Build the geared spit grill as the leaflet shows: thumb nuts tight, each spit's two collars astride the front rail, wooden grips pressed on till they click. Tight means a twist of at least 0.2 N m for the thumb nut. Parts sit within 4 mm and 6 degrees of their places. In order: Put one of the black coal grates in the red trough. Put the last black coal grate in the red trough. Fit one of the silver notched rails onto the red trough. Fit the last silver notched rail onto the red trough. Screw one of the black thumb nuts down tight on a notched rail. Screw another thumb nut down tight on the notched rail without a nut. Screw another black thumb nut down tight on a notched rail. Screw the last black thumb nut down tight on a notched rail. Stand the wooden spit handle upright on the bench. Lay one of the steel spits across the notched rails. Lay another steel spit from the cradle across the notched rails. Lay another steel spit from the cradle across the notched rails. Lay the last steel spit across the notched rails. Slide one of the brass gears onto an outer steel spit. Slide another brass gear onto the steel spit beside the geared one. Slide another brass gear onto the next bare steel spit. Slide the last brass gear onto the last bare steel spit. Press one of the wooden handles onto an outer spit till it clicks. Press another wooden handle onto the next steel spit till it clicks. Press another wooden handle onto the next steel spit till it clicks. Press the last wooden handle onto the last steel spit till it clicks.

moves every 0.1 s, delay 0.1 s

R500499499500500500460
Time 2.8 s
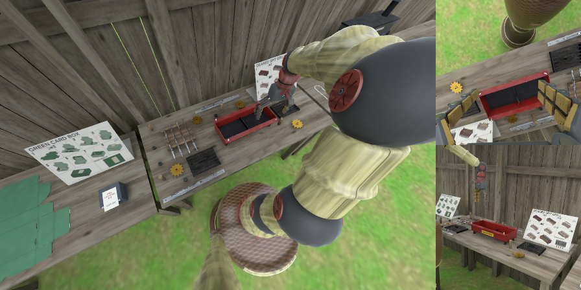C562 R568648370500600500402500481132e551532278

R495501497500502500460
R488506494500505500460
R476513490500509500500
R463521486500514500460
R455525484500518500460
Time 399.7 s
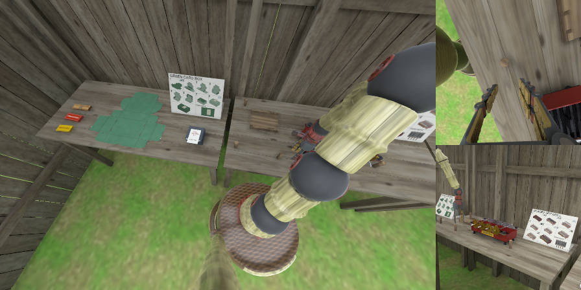C562 R618703340500600499542501591052e584544299

hold
hold
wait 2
R485500503
R470505508
R462514511
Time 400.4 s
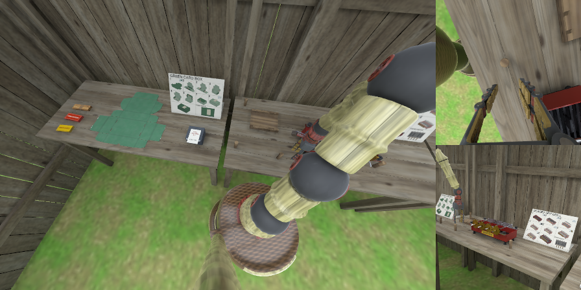C562 R616703341500600500543500590052e583543300

R467521510
R480524505
R493522501501500501500
R499516498
R500509498
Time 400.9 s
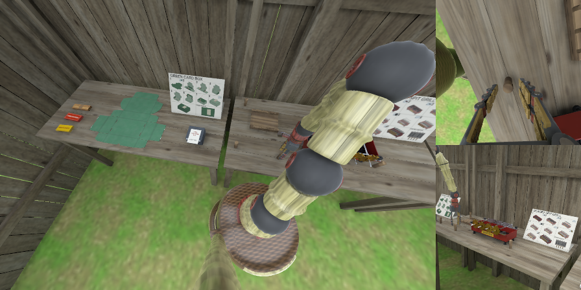C562 R604713345500600499543501590052e582548309

R499503499
hold
hold
R499498499500500500460
R500498499500500500460
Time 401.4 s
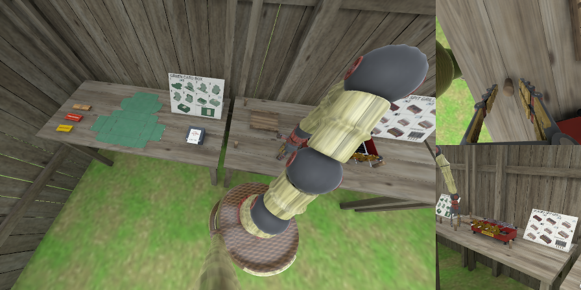C562 R604716345500600500543500590052e583550311

R500498499500500500460
hold
hold
R499499499500500500460
R499499499500500500460
R499498499500500500464
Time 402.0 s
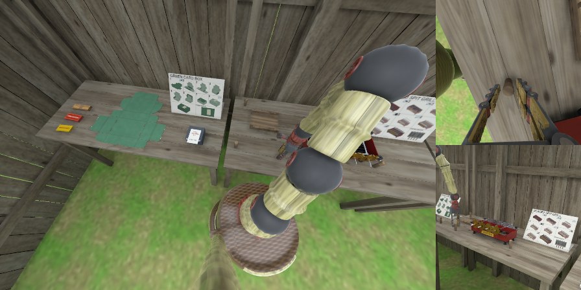C562 R604716345500600500543501590036e583550311

hold
hold
hold
hold
R499493499
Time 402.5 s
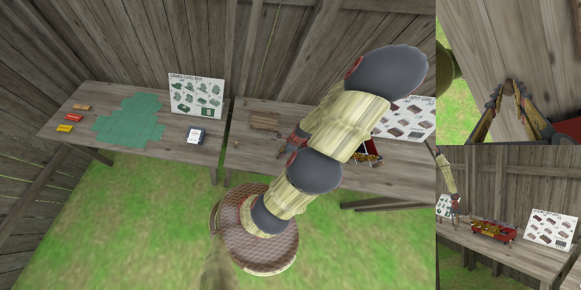C562 R604716345499600499543501590024e583550311

R501487498
R507482494501499499500
R514482487500498500500
R528486478500497500500
R539492470500495500500
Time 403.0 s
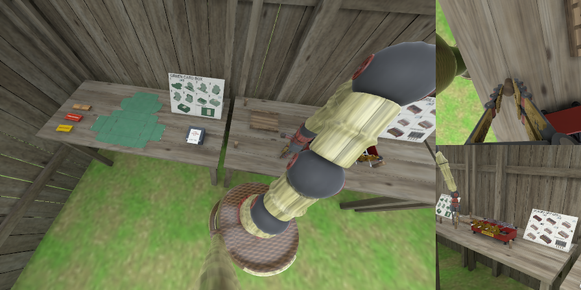C562 R608710342500600500541500591024e582546305

R546495466500495500500
R547495465499495499500
R546495465499494499500
R545495465499494499500
R545495465500495499500
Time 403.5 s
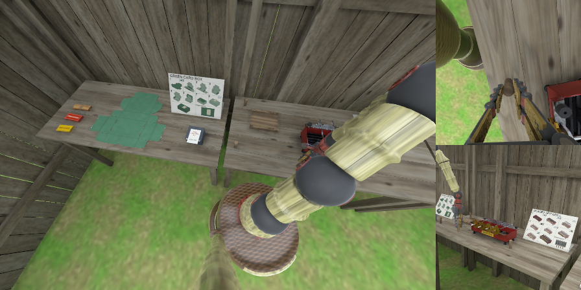C562 R631708325499600501532500595024e592546294

R542495468502495498500
R529496478507496498500
R516497488513498497500
R508497493516499496500
R507497493517499496500
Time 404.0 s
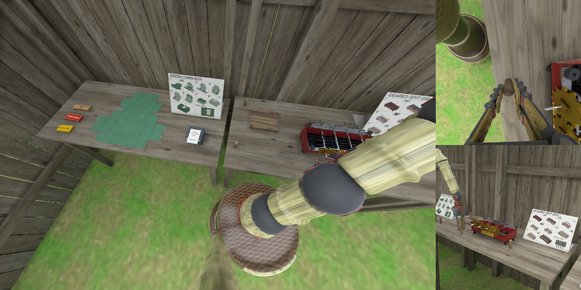C562 R646706315501599514526487596024e600546283

R508497493517499496500
R510498493519499496500
R510498494520499496500
R510497494520499495500
R510496494520499495500
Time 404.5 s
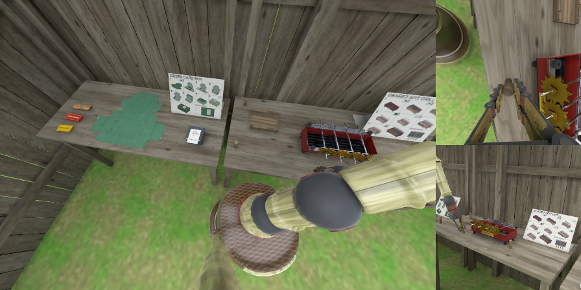C562 R652706312507589545523455586024e601550271

R510496494520499495500
R510497493520499495500
R509497493520499495500
R509497493520499495500
R509496493520499495500
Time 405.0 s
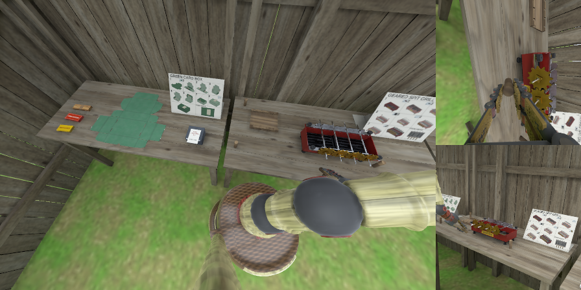C562 R657705309513568573516426566024e607560258

R508496493520500496500
R508497494520500496500
R508497494520500495500
R509497494520499495500
R509497496520499495500
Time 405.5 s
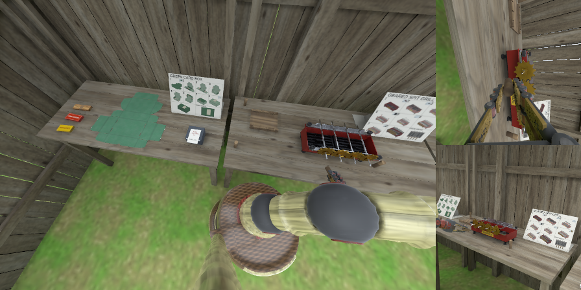C562 R662703306516537591509407536024e619576247

R509497499519500495500
R508497503519500496500
R505497507517500496500
R503498509513500497500
R501498511507501498500
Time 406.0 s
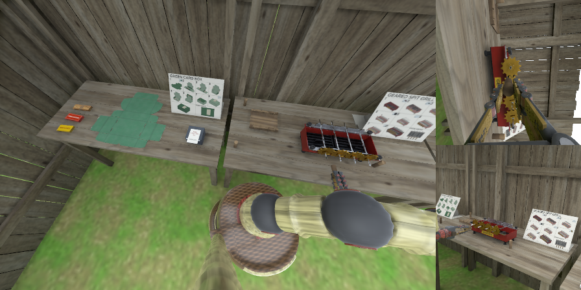C562 R666703307517505598501400505024e630596242

R500498509503500499500
hold
R499499502
hold
hold
hold
